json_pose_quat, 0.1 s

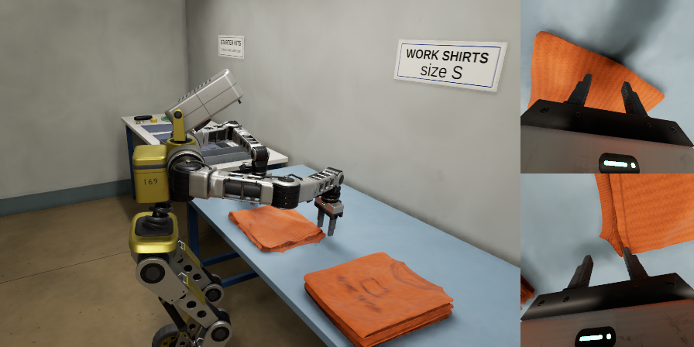R 544 -159 56, -2 7 -100, -25 97 7, 54. L 355 128 59, 0 1 -100, 86 51 0, 54. Base. Camera 10 -1324 724, 22 91 -34, 97 -23 2
{"right": {"position": [0.544, -0.159, 0.056], "rotation": [0.008, 0.124, -0.992, -0.035], "gripper": 0.054}, "left": {"position": [0.355, 0.128, 0.059], "rotation": [0.003, -0.495, -0.869, -0.002], "gripper": 0.054}, "base": [0.000, 0.000, 0.000]}

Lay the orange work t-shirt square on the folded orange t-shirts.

{"right": {"position": [0.544, -0.155, 0.056]}, "left": {"position": [0.350, 0.098, 0.065], "rotation": [0.003, -0.438, -0.899, -0.001]}}
